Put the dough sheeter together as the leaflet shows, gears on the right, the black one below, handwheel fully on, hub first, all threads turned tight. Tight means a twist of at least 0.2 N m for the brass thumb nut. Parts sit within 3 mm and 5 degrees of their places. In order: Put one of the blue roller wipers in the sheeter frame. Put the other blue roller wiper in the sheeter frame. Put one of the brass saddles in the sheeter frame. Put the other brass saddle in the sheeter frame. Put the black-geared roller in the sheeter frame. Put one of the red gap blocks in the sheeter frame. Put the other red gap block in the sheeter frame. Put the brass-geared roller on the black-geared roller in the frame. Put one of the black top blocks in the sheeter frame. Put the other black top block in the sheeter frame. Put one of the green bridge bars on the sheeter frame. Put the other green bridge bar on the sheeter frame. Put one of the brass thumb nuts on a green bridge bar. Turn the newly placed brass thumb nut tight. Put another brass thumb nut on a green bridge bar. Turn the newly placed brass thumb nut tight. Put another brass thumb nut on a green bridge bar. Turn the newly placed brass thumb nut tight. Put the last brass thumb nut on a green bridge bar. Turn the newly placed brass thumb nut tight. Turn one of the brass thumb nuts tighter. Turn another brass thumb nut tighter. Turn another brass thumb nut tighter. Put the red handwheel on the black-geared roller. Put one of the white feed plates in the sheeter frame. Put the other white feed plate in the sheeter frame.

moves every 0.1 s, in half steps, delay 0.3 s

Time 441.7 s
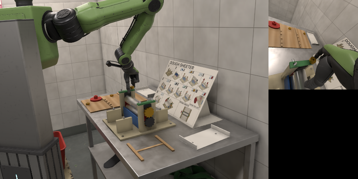C516 R492589565505600502532497595050t515504624i517595625m506543574r490541566e518482514

R469496488497496505500i501491501
R467496501496492509500i503493501
R468498513496488511500i503497500
R483498526496488509500i503501500
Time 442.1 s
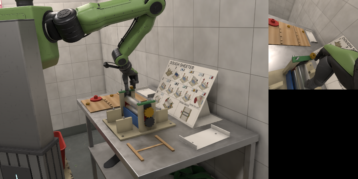C516 R490588560507600501535497594047t515504624i512587625m506543574r490541566e519484512

R500500529i502504500
R516500525500496502500i501507500
R526502515502500500500i500508500
R530502506503504495500i499509500
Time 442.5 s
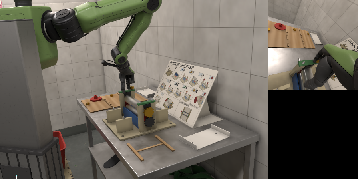C516 R485588563500600499529501596044t515504624i516582625m506543574r490541566e517481516

R532502495505508493500i497508499
R527504482505510493500i496503499
R514504470502510491500i497499500
R499500467501508494500i498497500
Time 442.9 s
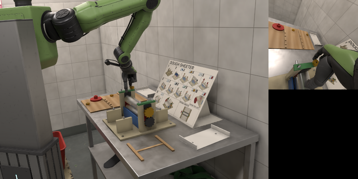C516 R489588567502600500529500596049t515504624i518592626m506543574r490541566e516480518

R484498473i498495501
R475498479498500500500i500494501
R471498488497494505500i502493501
R469498500496490509500i503492501
